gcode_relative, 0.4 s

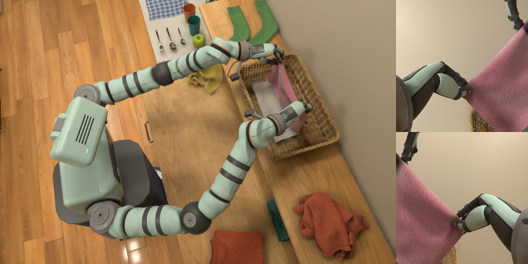R 742 -113 1350, 68 15 -72, 70 15 69, 0, tips 12 30 104, 18 43 106, 1 43 106. L 741 75 1350, 68 -14 -72, -71 15 -69, 2, tips 14 -29 105, 18 -44 106, 7 -44 107. Base. Camera 353 -402 2130, 8 37 -93, 96 -28 -4

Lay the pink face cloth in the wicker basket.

T1 G91 G1 X-6.0 Y0.0 Z-8.8 A-0.3 B2.1 C0.0 S0.0
T2 G91 G1 X-5.7 Y0.7 Z-8.6 A0.5 B2.1 C0.0 S0.0
